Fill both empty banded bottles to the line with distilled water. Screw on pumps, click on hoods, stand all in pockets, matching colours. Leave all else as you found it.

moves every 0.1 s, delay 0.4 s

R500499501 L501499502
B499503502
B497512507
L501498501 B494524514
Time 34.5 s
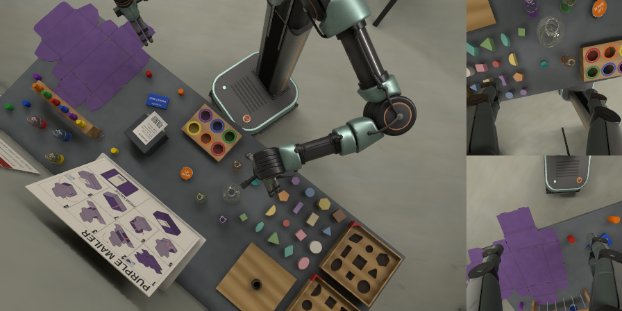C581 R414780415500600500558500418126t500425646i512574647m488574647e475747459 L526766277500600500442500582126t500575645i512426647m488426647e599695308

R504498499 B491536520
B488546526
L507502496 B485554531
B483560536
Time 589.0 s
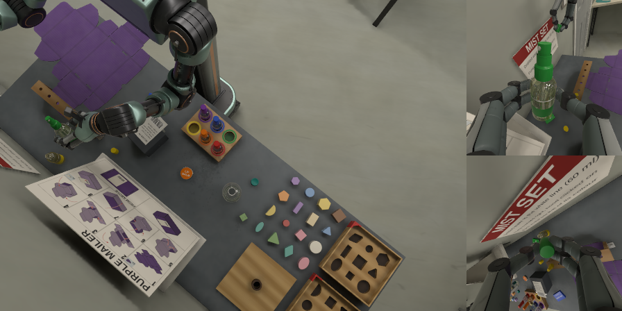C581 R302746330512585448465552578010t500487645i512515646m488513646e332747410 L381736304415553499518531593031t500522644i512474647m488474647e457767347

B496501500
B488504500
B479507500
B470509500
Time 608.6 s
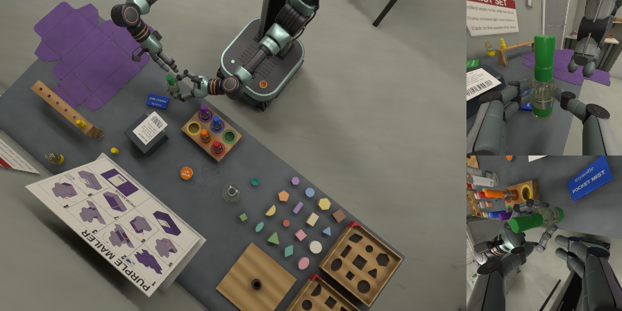C581 R446785377549579462438562549034t500474645i512525646m488525647e464751463 L447801366405527515516501599031t500522644i512474647m488474647e555762414

L505499504499503499500
L502498502
R501499501
hold
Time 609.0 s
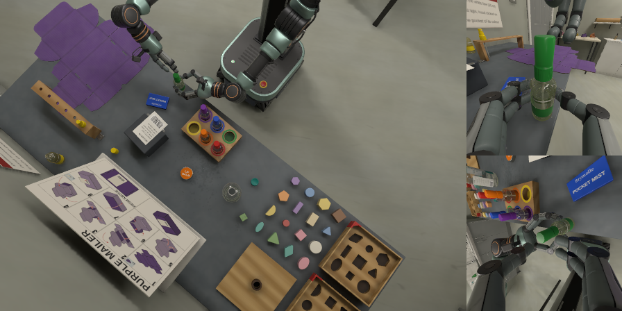C581 R446785376549579462438561549034t500474645i512525646m488525647e464751463 L451809372408527529530501595031t500522644i512474647m488474647e554761409

hold
hold
hold
hold
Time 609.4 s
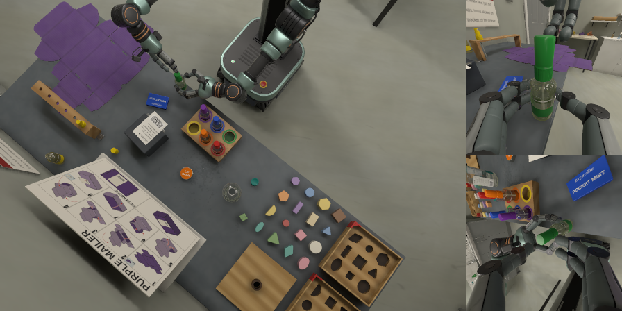C581 R446785377549579462438562549034t500474645i512525646m488525647e464751463 L452809373408527529531501595031t500522644i512474647m488474647e555761409

hold
hold
hold
hold
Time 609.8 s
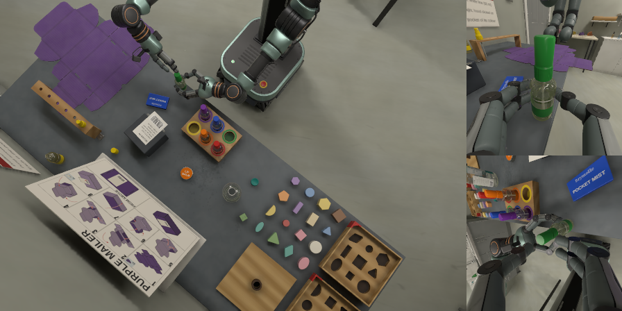C581 R446785377549579462438562549034t500474645i512525646m488525647e464751463 L452809373408527529531501595031t500522644i512474647m488474647e555761409

hold
hold
hold
hold
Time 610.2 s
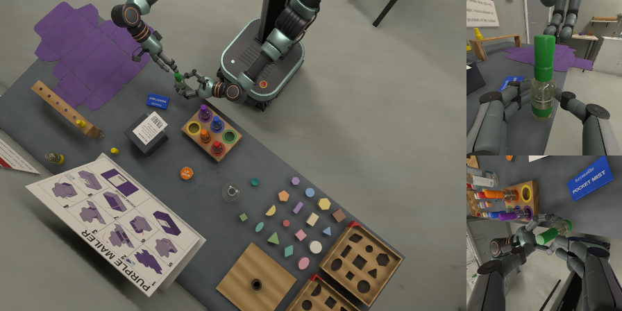C581 R446785377549579462438562549034t500474645i512525646m488525647e464751463 L452809373408527529531501595031t500522644i512474647m488474647e555761409

L501501501
L501503501499500500500
L501504501
L501504501
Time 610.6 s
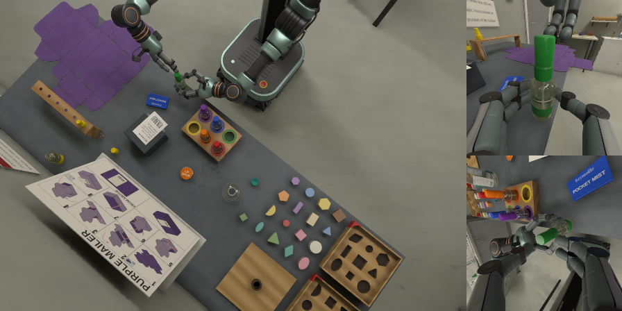C581 R446785377549579462438562549034t500474645i512525646m488525647e464751463 L452809373408527529531501595031t500522644i512474647m488474647e555761409

L501504501
L501504501
L501503501
L501498501
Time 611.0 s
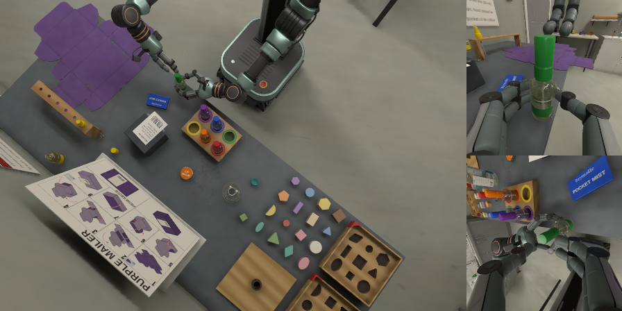C581 R446785377549579462438562549034t500474645i512525646m488525647e464751463 L452811373408527529531502595031t500522644i512474647m488474647e554760409

L501498501
hold
hold
hold
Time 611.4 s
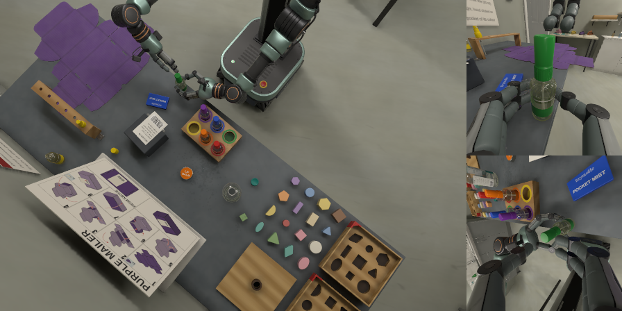C581 R446785377549579462438562549034t500474645i512525646m488525647e464751463 L452812373408527529531502595031t500522644i512474647m488474647e553760408

hold
hold
hold
R501504501
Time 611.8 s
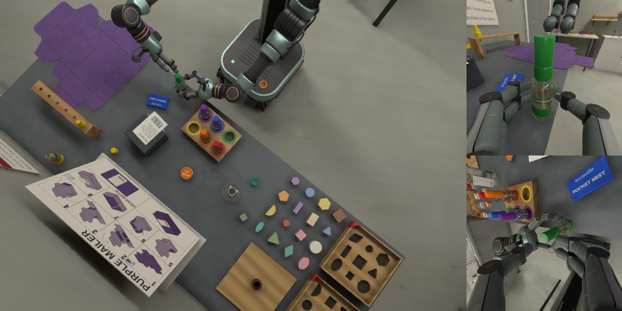C581 R446785376549579462438562549034t500474645i512525646m488525647e464751463 L452812373408527529531502595031t500522644i512474647m488474647e554760408

R501510501
R502512501
R501511500
R501510500
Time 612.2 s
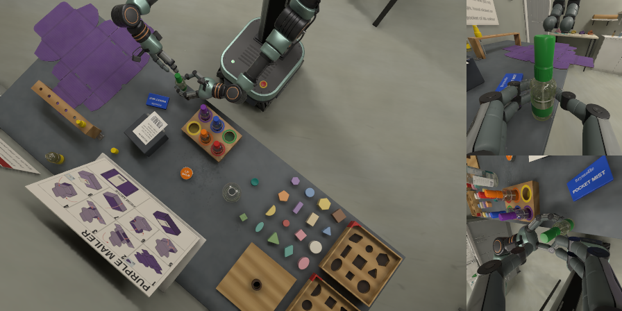C581 R446785377549579462438562549034t500474645i512525646m488525647e464751463 L452812373408527529531502595031t500522644i512474647m488474647e554760408

R501508501
R501507501
R501506501
hold
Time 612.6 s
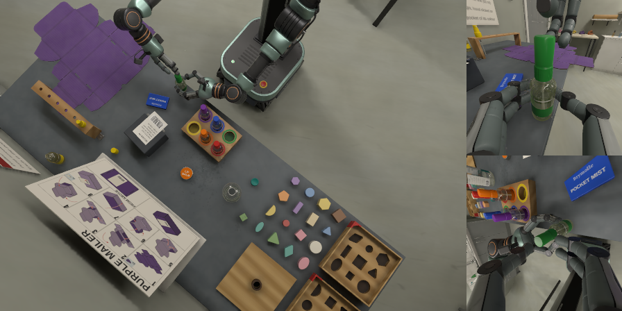C581 R446790376549579462438562549034t500474645i512525646m488525647e464752463 L452812373408527529531502595031t500522644i512474647m488474647e554760408

hold
hold
hold
hold
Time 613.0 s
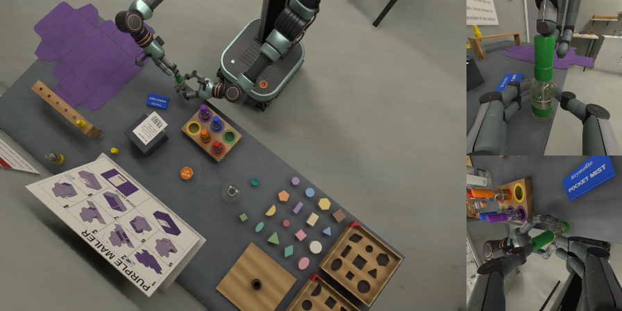C581 R446793376549579462438562549034t500474645i512525646m488525647e464752463 L452812373408527529531502595031t500522644i512474647m488474647e554760408

R500501502
R500504502
R500506502
R499508502
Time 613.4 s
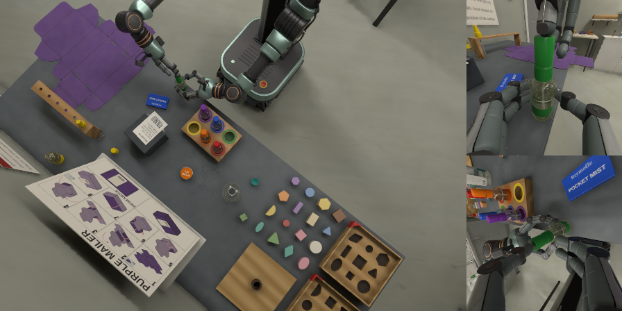C581 R446793376549579462438562549034t500474645i512525646m488525647e464752463 L452812373408527529531502595031t500522644i512474647m488474647e554760408

R499510503t500503500
R499511503t500505500
R499513503t500507500
R499515503t500510500
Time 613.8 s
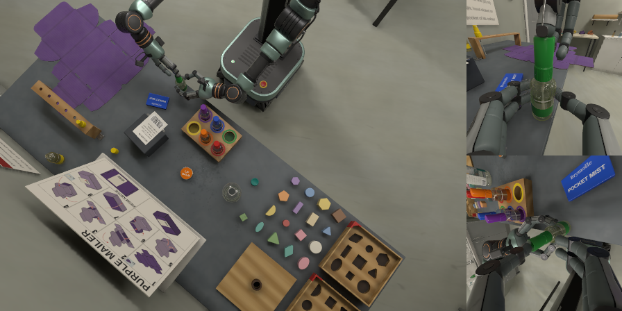C581 R446794376549578462438562548038t500470645i512525646m488525647e464752464 L452812373408527529531502595031t500522644i512474647m488474647e554760408

R500516504t500513499
R500518504t500516498
R500520503t500518498 L500499501
R500521503t500521497
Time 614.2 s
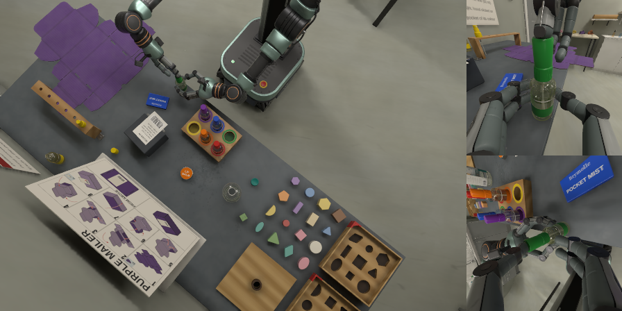C581 R445796377550577461439563547043t500465647i512525646m488525647e463751464 L452812373408527529531502595031t500522644i512474647m488474647e553759408

Rt500524497
R501520503t500527496
Rt500529495
Rt500531494
